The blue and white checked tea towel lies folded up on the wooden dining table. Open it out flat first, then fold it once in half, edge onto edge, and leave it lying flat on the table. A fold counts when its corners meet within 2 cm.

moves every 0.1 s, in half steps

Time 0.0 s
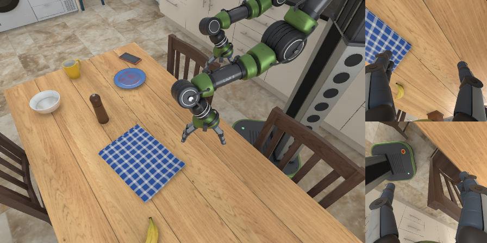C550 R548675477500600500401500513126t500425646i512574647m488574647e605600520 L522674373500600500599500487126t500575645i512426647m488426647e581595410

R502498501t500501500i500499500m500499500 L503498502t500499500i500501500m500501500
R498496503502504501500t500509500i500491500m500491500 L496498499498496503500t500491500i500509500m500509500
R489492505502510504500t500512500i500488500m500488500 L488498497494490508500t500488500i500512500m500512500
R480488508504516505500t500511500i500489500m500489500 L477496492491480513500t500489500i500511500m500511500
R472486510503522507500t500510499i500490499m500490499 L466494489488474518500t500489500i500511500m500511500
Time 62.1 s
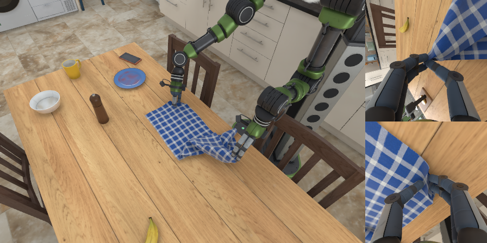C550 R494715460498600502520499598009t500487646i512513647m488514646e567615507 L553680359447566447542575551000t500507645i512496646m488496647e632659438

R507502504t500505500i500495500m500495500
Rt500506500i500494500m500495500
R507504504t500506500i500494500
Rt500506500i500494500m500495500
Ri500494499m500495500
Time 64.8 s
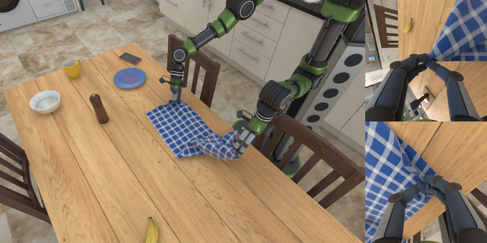C550 R494708460498600502519499598000t500492646i512505647m488505646e566607507 L552672359447566447542575551000t500507645i512496646m488496647e632652438

R508432503e496438499 L503436502e497444498
R507446504e502448501 L502450501e500444500
R507464504e505466503 L502468501e502458501
hold
hold
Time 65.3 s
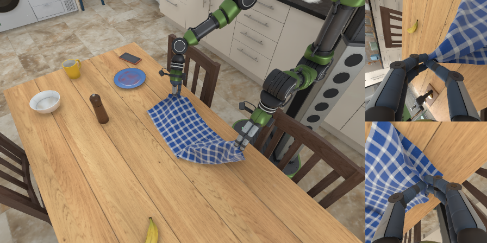C550 R494698461498600502519499598000t500492646i512505647m488505646e566597507 L553663359447566447542575551000t500507645i512496646m488496647e633641438

hold
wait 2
R503496502
hold
R502494501t500523488i500482491m500484492e503508502 L503496499499500502500
R498486499499502502500t500525485i500480489m500481490e519532508 L503494495
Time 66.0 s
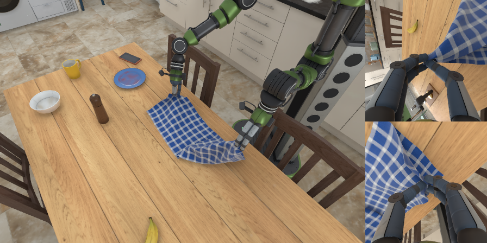C550 R494698460498600502519499598000t500492646i512505647m488505646e567598507 L553663359446566447542575551000t500507645i512496646m488496647e633641438

R496476495498504503500t500526485 L502490489496502502500
R493464493497506505500 L501486481493502503500
R489448488496508507500 L501480474489504505500
R479426481492512509500 L500472461487504508500
R472404474489514512500 L499464448483506510500
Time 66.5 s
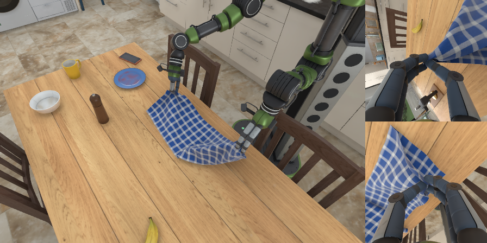C550 R491690458494600499524502597000t500493645i512504647m488505646e574608510 L552660354444561445541579546000t500507645i512496646m488496647e631642437

R464390468487518515500 L499460437481506514500
R462382467488520518500 L499458434479508513500
R460380466485520522500 L499456434482510512500
R460378466483522525500 L497454433486510510500
R459380465480522525500 L496454435490510508500
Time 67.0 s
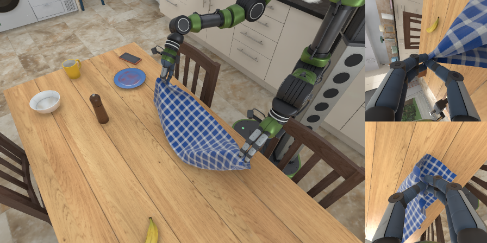C550 R483668451482598492535514592000t500493645i512504647m488505646e578612510 L551651341436549442536587534000t500507645i512496646m488496647e626642432

R458382462480524525500 L492452434492512509500
R455384460480524525500 L488446436492512509500
R453386456482522524500 L482442434492510509500
R449390454484520520500 L472428428492506509500
R446392451484516516500 L461418423492502512500
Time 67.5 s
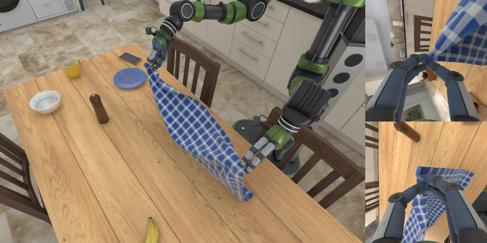C550 R472643442462591483546534582000t500493645i512504647m488505646e576609506 L548640326428542444533591525000t500507645i512496646m488496647e618641418

R444398447485514514500 L452410421492500512500
R441402448484510513500 L448408426492500512500
R443406449487506513500 L447408433491500510500
R446412451487502513500 L449412436491500510500
R454422457488500511500 L453420444492500509500
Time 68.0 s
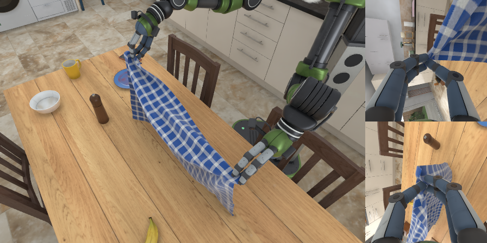C550 R457619429451584477548548573000t500493645i512505647m488505646e568592498 L535620308425531442525595519000t500507646i512496646m488496647e608635399

R461432464489498509500 L461432454494500508500
R470446473493498507500 L470446465496500507500
R479458481494498506500 L479460474497500505500
R486470488 L486470481
R494478494 L492480487498500503500
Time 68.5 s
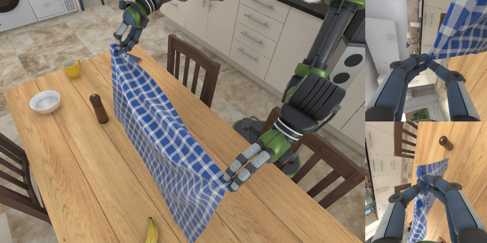C550 R450609422447580471545555570000t500493645i512505647m488505646e562577495 L528608300423526442521596516000t500507646i512496646m488496647e602629389

R498486499499500502500
hold
L503496502
L503496502
hold
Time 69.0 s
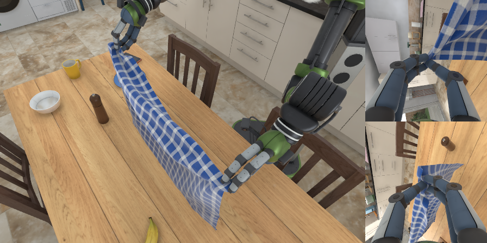C550 R449607421447580471545555570000t500493645i512505647m488505646e561574494 L527607299423525441520597515000t500507646i512496646m488496647e601629388

hold
hold
R509496504
L505496503
hold
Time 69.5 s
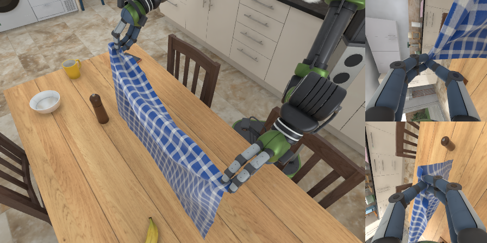C550 R449607421447580471545555570000t500493645i512505647m488505646e562575494 L527607299423525441520597515000t500507646i512496646m488496647e601629388

hold
hold
hold
hold
hold
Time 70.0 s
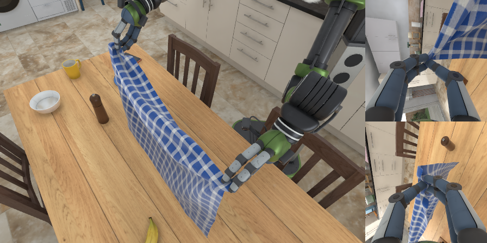C550 R449607421447580471545555570000t500493645i512505647m488505646e562575494 L527607299423525441520597515000t500507646i512496646m488496647e601629388

hold
hold
hold
hold
hold
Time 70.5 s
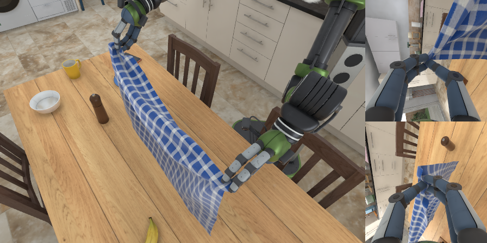C550 R449607421447580471545555570000t500493645i512505647m488505646e562575494 L527607299423525441520597515000t500507646i512496646m488496647e601629388

hold
hold
hold
hold
hold
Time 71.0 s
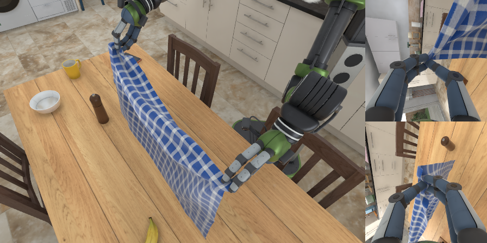C550 R449607421447580471545555570000t500493645i512505647m488505646e562575494 L527607299423525441520597515000t500507646i512496646m488496647e601629388

hold
hold
hold
hold
hold
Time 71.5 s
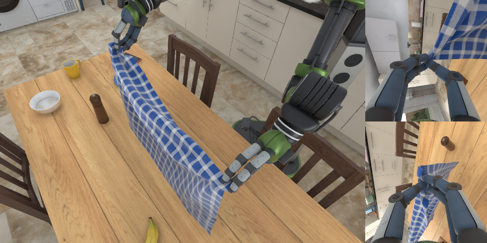C550 R449607421447580471545555570000t500493645i512505647m488505646e562575494 L527607299423525441520597515000t500507646i512496646m488496647e601629388

hold
hold
hold
hold
hold
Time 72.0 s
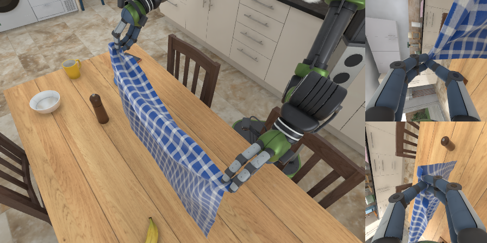C550 R449607421447580471545555570000t500493645i512505647m488505646e562575494 L527607299423525441520597515000t500507646i512496646m488496647e601629388

hold
hold
hold
hold
hold
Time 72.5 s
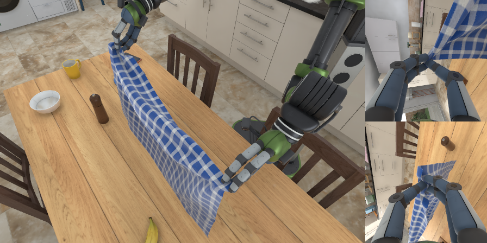C550 R449607421447580471545555570000t500493645i512505647m488505646e562575494 L527607299423525441520597515000t500507646i512496646m488496647e601629388

hold
hold
hold
hold
hold
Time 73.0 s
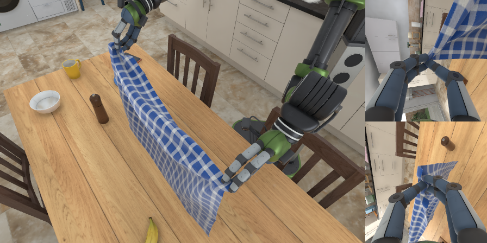C550 R449607421447580471545555570000t500493645i512505647m488505646e562575494 L527607299423525441520597515000t500507646i512496646m488496647e601629388

hold
hold
hold
hold
hold
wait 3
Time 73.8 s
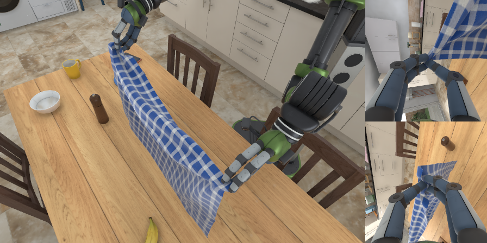C550 R449607421447580471545555570000t500493645i512505647m488505646e562575494 L527607299423525441520597515000t500507646i512496646m488496647e601629388

hold
hold
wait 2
R504498505 L485498487503500495500
R503506507 L467506473507500490500
R508530510499496502500 L459530465510500485500
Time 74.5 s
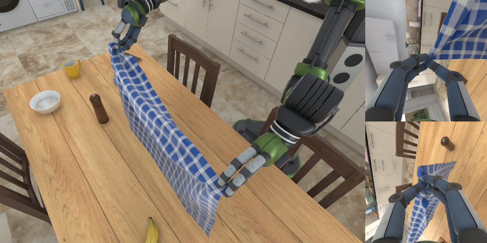C550 R449608422447579471544556570000t500493645i512505647m488505646e562575494 L524608296424529442523596518000t500507646i512496646m488496647e599627386

R516562516500492500500 L464560468514500483500
R526590522500488500500 L482586483515500481500
R530604527500488500500 L502600501514500483500
R536614529500488500500 L517608514512500482500
R538614530501488498500 L525610520511500483500
